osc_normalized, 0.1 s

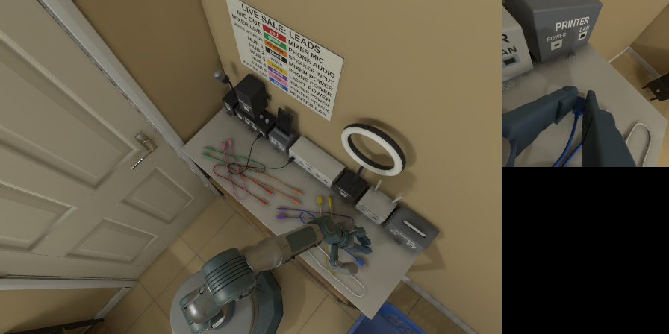R 479 -438 894, 14 -71 -69, -95 -30 11, 13. Base. Camera 255 -255 2046, 27 28 -92, 45 -88 -14

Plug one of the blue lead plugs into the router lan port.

[0.024, 0.016, 0.005, 0.046, -0.023, 0.118, 1.00, 0.000, 0.000, 0.000]
